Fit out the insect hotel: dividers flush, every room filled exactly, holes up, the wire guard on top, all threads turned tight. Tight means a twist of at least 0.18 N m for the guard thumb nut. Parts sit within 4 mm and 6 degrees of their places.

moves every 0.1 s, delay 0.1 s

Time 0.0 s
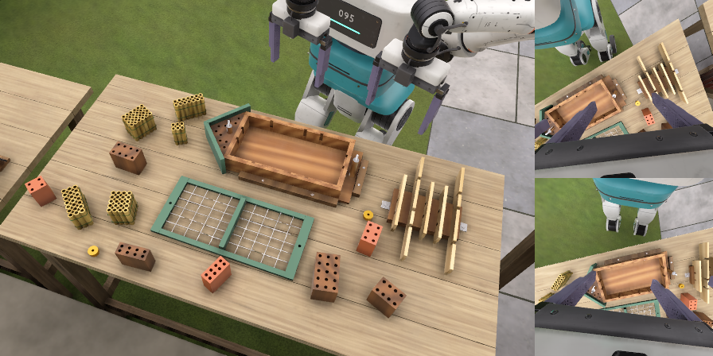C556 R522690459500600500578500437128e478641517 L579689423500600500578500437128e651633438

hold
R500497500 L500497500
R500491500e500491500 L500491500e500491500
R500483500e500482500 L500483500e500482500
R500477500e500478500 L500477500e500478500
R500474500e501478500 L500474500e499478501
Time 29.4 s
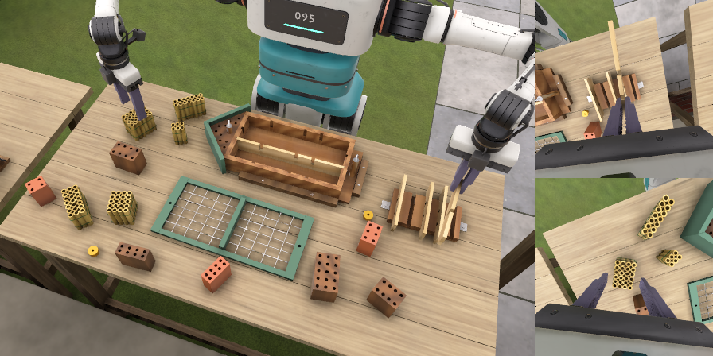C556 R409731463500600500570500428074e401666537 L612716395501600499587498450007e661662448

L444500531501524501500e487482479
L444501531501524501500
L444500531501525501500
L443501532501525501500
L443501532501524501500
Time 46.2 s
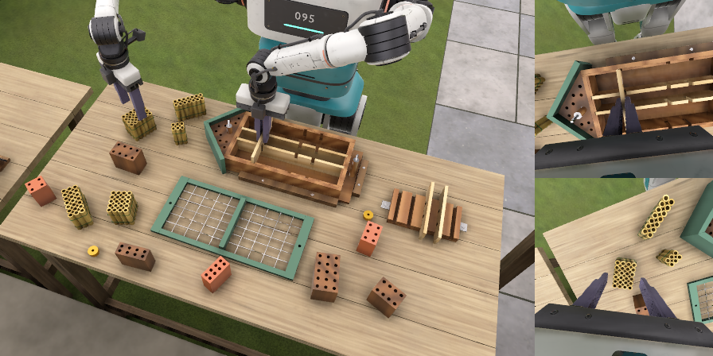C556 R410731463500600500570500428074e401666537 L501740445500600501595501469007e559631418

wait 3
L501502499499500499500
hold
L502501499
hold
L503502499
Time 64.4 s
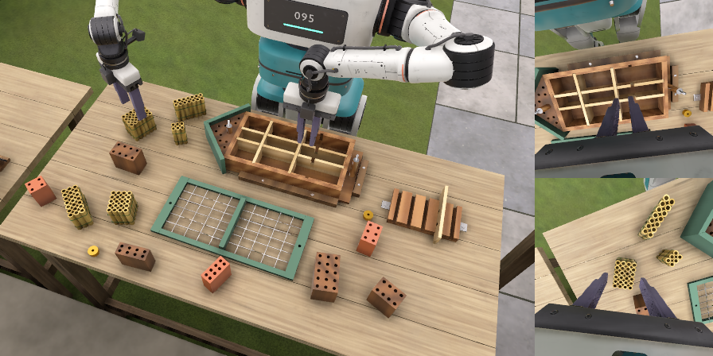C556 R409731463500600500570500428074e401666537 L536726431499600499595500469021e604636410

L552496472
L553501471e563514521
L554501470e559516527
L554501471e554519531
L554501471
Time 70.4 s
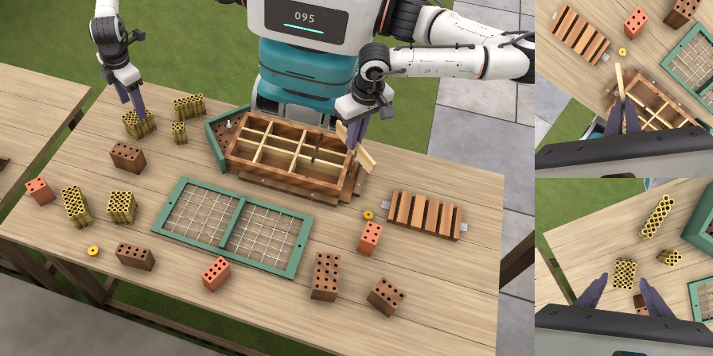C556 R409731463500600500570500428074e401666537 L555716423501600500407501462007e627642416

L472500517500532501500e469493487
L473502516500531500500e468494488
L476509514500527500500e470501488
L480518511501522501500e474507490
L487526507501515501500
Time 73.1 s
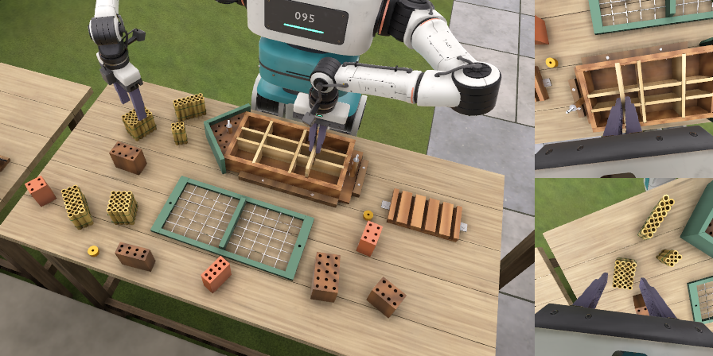C556 R410731463500600500570500428074e401666537 L537736433500600500405500531007e604650405

L500505500
L500505500
L500505500
L500506500
L500506500
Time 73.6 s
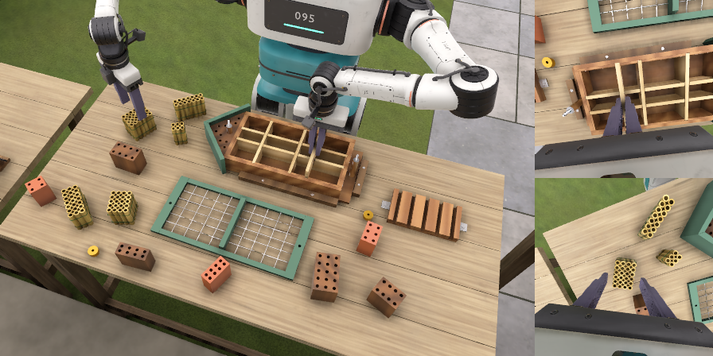C556 R410731463500600500570500428074e401666537 L537739433500600500405500531007e604652405

L500504500
L500503500
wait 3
L500502500
L501501500
L501501499
hold
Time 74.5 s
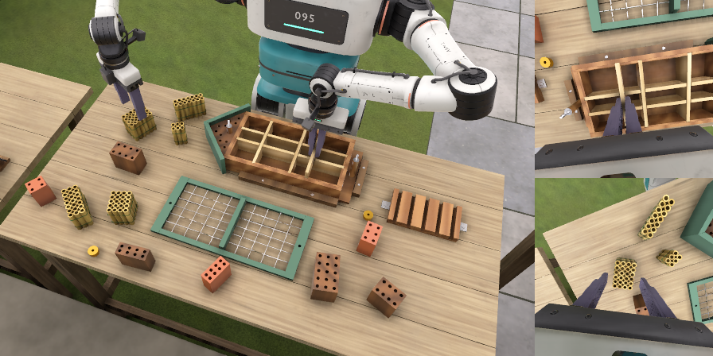C556 R409731463500600500570500428074e401666537 L537740433500600500405500531007e604653405

L502501499
hold
L502502499
L502502499
L503501499
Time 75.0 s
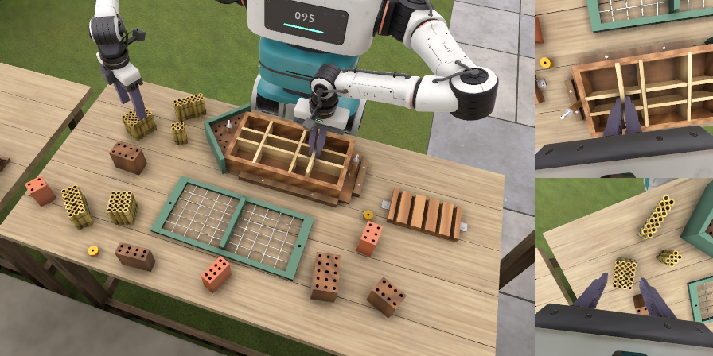C556 R409731463500600500570500428074e401666537 L538740433499600500405499531007e605653405

L502501499500499499500
hold
L500501500
hold
L499501500
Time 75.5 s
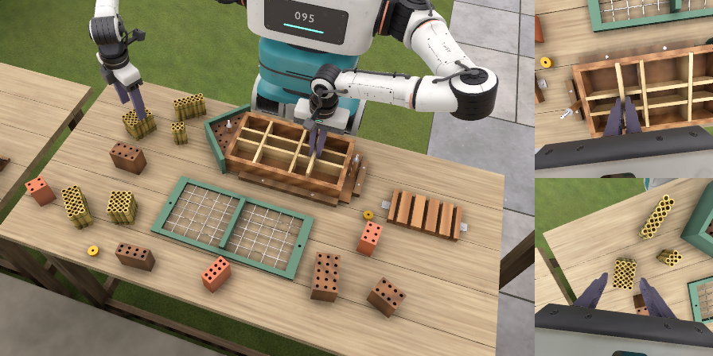C556 R410731463500600500570500428074e401666537 L538741433500600500405500531007e604653405

hold
hold
hold
L500501500
L500502501
L500503502500500501500
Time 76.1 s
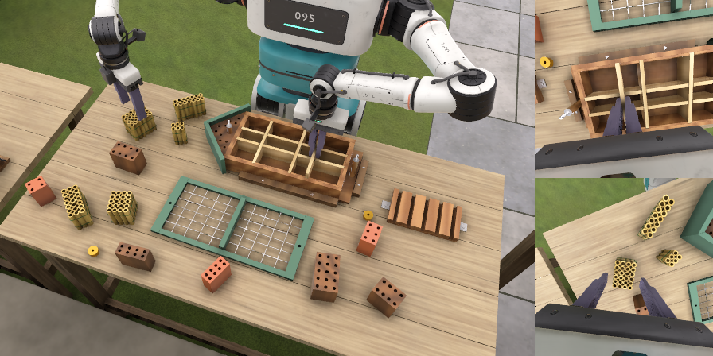C556 R410731463500600500570500428074e401666537 L538741433500600500405500530007e604653405

L500502501
L500501499
L499501498
L499501498
hold
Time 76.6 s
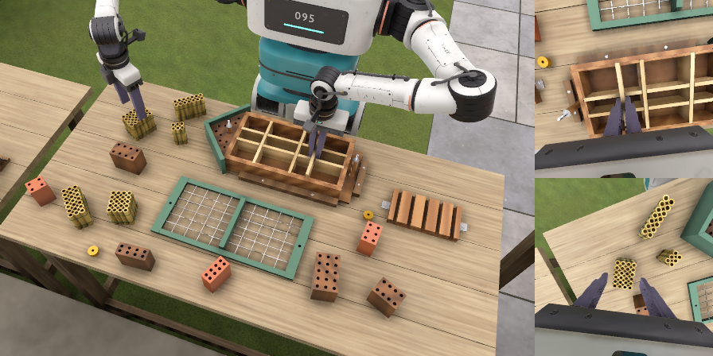C556 R410731463500600500570500428074e401666537 L537742433500600500405500531007e604654405

L500502499
L500504499
L500506500
L500506500
L500505500
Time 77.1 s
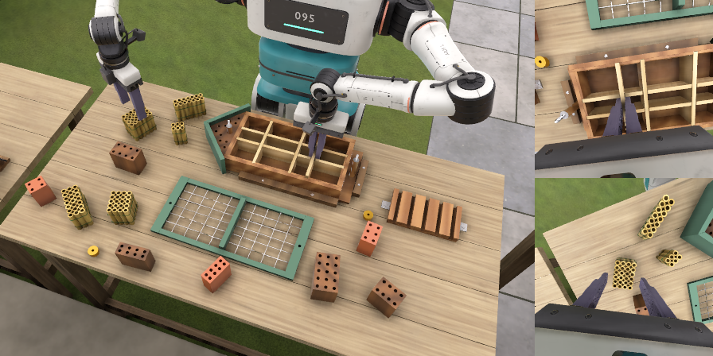C556 R410731463500600500570500428074e401666537 L538745433499600500405499530007e604655404

L500505500
L500506500500500500514
hold
hold
hold
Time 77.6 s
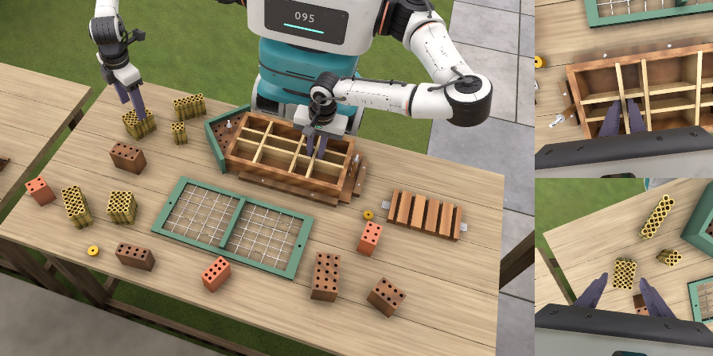C556 R409731463500600500570500428074e401666537 L538747433499600500405500530021e603657404

hold
L500500500
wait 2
R501506500
R501513501
R501516501
R500517500
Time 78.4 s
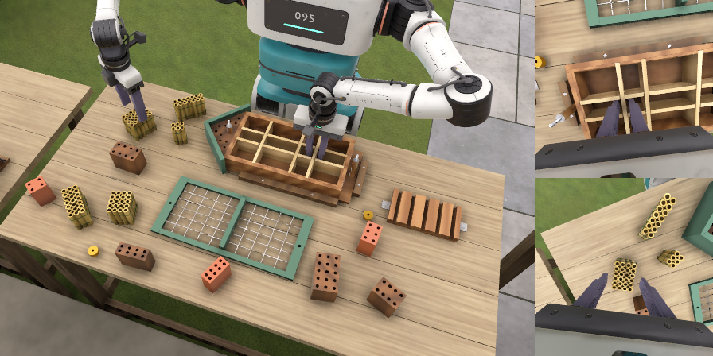C556 R410735463500600500570500428074e401666537 L538747433499600500405499530021e603657404

R500516500
R500513500499500500470
R500507500
R500502500
hold
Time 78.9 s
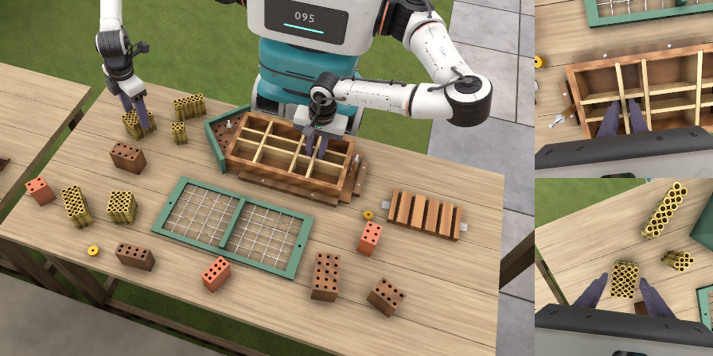C556 R410741463500600500570500428074e401666537 L538747433499600500405499530021e603657404

hold
hold
hold
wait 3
R500489500 L500490500
R500476500 L500478500
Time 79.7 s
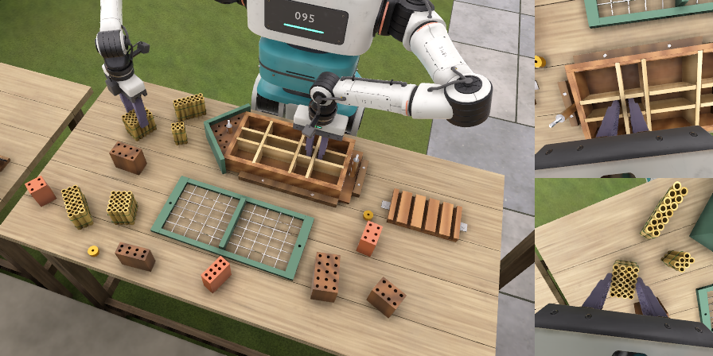C556 R410740463500600500570500428055e401666538 L537745433499600500405499530021e604656404

R500462500 L501465500
R502451499 L504455498
R511446496500502500500 L516453492e528474513
R523448492501505500500 L529458487
R538463486501509500500e495484471 L542472482
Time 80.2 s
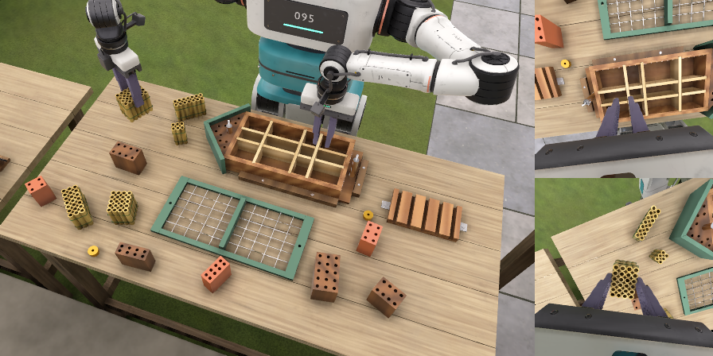C556 R415714461500600499567500426055e400663533 L544722430499600499405499530021e617644410

R551480481500512500500e495481466 L551488477
R557492479500513500500e498478458 L554497475
R559498479500514499500 L555500476
R560500479500514499500 L555501476
R560501479500514499500 L555501475
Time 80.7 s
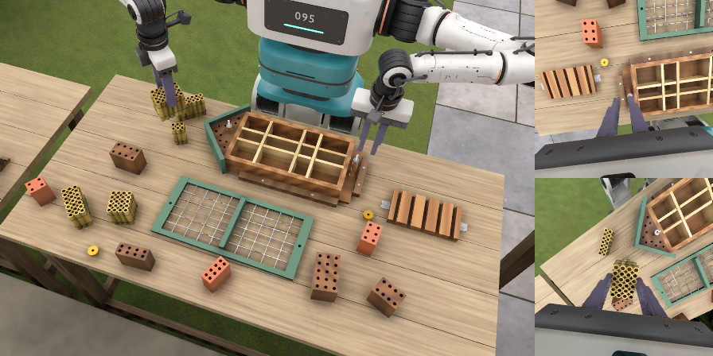C556 R446708451498600500546501411055e400651508 L574718418498600500405498531021e649654430

R560501479499514498500e516478446 L555501474
R560501479499514498500e522477446 L555501474
R560500478499514499500e528480444 L556501475
R560501478500514499500e535483445 L555501475500500498500
R560501478500513499500e540484449 L551501476
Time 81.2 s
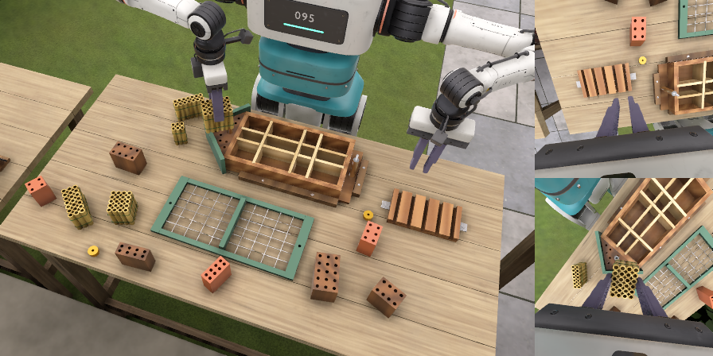C556 R479708440498600501521501402055e415639477 L604719405499600501405498531021e662664451

R560500478499513498500e544486454 L545501479
R560500478499514498500e547489459 L532505486
R560501478499514499500e550492463 L518509492
R560501477499514499500e554494467 L508507495
R560500477499514499500e555497472
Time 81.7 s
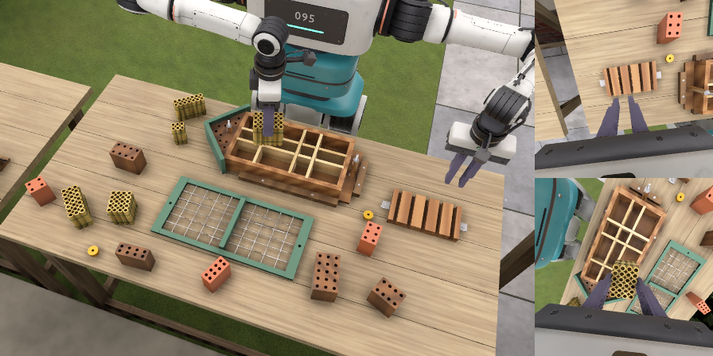C556 R512708429498600501495501400055e443633455 L619721398499600500405499531021e664667456

R560501478499514499500e556500477
R559503479499513498500e555502482
R549511481499511498500
R538519485499509499500
R525526489499506499500
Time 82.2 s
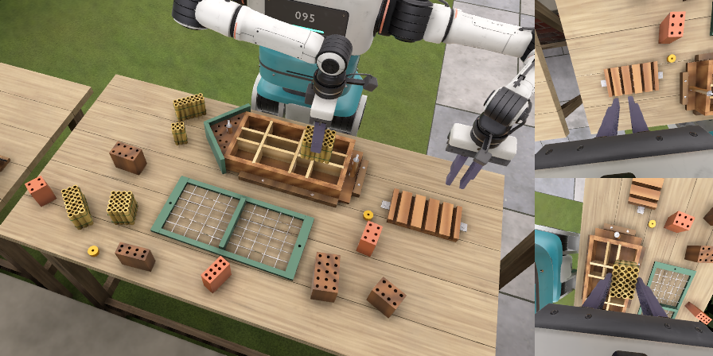C556 R540713419499600501472501404055e471636445 L619721398500600500405500531021e664666456

R514530493499503499500
R506529496
R502523498
R500513499
R500504500
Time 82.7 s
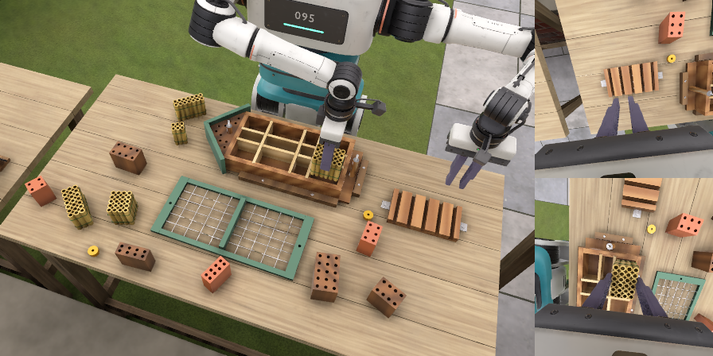C556 R544726417499600500470500405055e475642443 L619721398500600500405500531021e664666456

hold
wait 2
R500501500
R499502500500501500500
R499504500
R500505500
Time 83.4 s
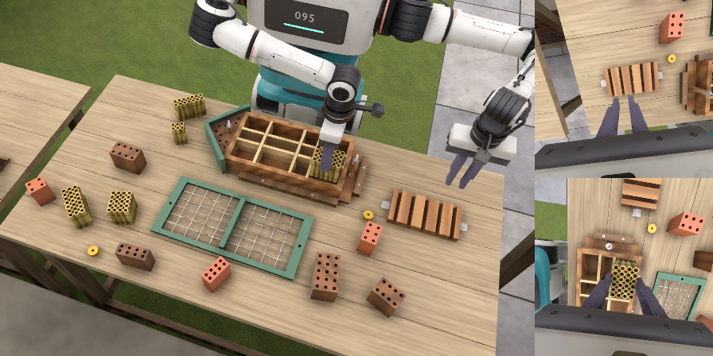C556 R543727417499600500469500405055e475643443 L619721398500600500405500531021e664666456

R500505500
R500505500
R500505500
R500505500
R500505500
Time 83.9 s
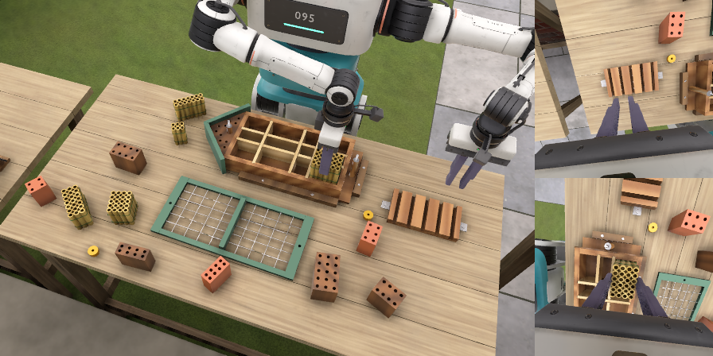C556 R543730417499600500469500405055e475644442 L619721398500600500405500531021e664666456

R500505500
R500506500
R500506500
R500505500
R500505500
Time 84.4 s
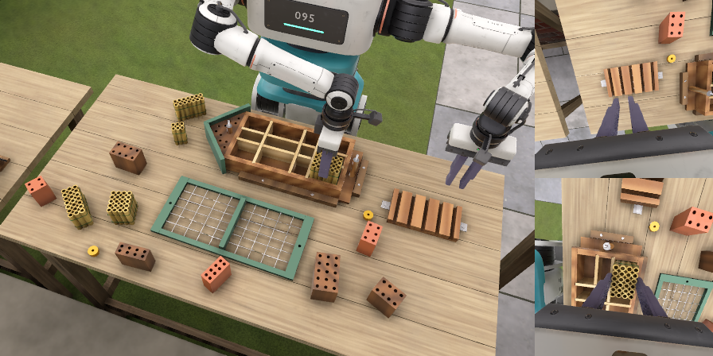C556 R543733417499600500469500405055e476646442 L619721398500600500405500531021e664666456

R500505500
R500505500
R500505500
R500505500
R500505500
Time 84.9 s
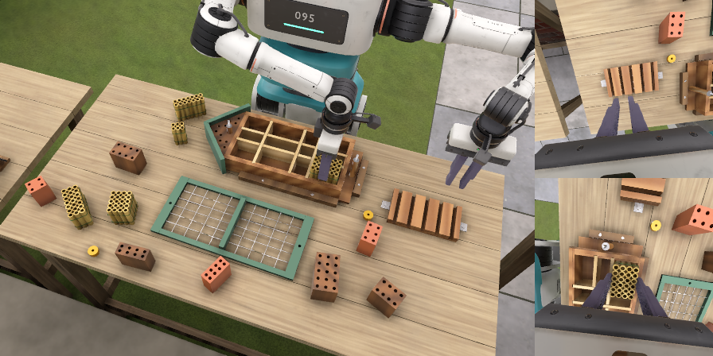C556 R543736417499600500469500405055e476648441 L619721398500600500405500531021e664666456

R500505500
R500505500500500500512
R500504500
hold
hold
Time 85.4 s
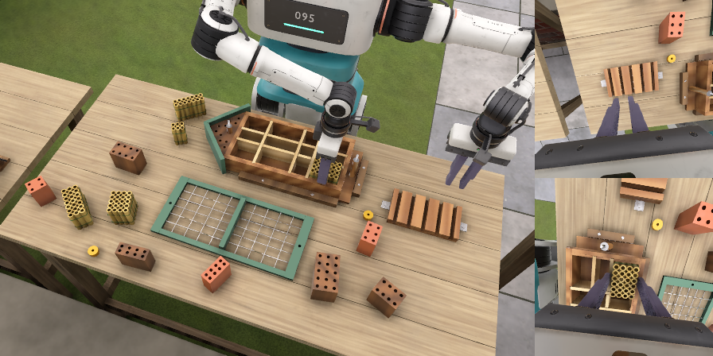C556 R543739417499600500469500405067e476649441 L619721398500600500405500531021e664666456

hold
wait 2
R500490500 L494501497500495500540
R497479500500501500489 L487502493500489500540
R482476499500506499500 L479503489500483500540
R465478497499512498500 L472504486500478500540
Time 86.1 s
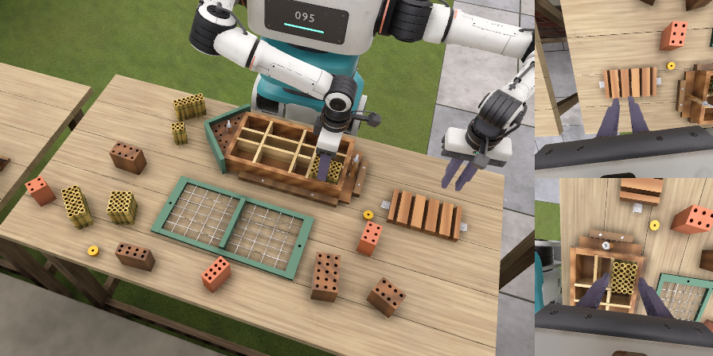C556 R540731417500600500465500406058e472645442 L614722395500600500401500515037e662664451

R451487496499516498500e454484512 L466504484500474500536
R443496496499519498500e450487516 L464505483500471500500
R440500496499520498500 L464505482499470500500
R440501495499520498500 L464505481499470500500e477486470
R440500495499520498500 L464505481500470501500
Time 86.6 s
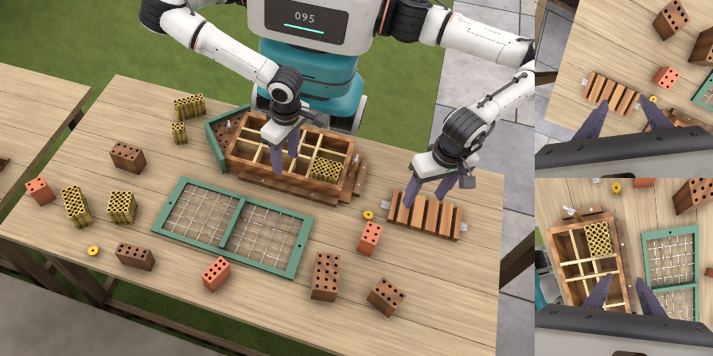C556 R509728414504600496434500425056e444639452 L594725385500600500408501462073e651658433

R440500495499520499500 L464504481499470501500
R439500495499520499500 L464505482499470500500
R439500495498520499500 L465505482500470500500
R439500496498520500500e468500531 L467505484500473500500
R440500495498520500500e473500530 L472505486499477500500
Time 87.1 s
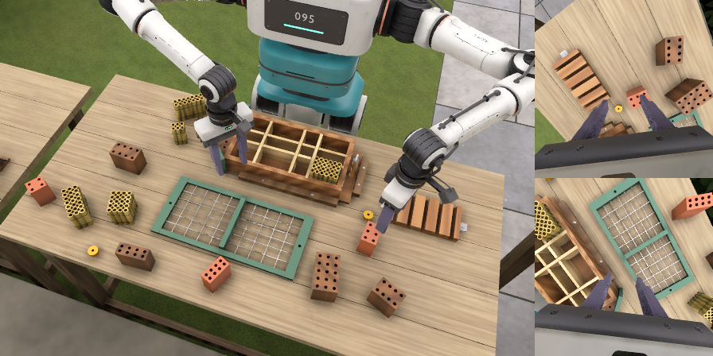C556 R475728411505599491411500455056e421640468 L574728375501600501443501418073e635654418

R440500495498520500500e476503530 L481508490499483501500
R439500495497520500500e478506530 L489510494499490501500
R439500495497520500500e481506528 L496506497500496500500
R439499495498519500500
R438500495498519501500 L500500500
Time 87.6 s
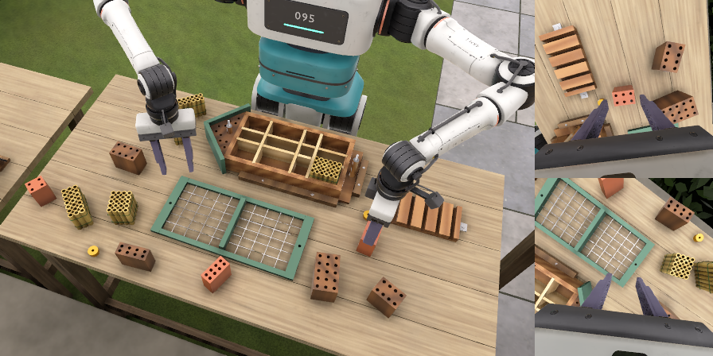C556 R441728408502599485400501493056e409643484 L569731371500600500458500409073e630654414

R438500495497520501500
R439500495497520501500
R439500495498520501500 L500500500
R438500495498520501500
R438500496497520502500
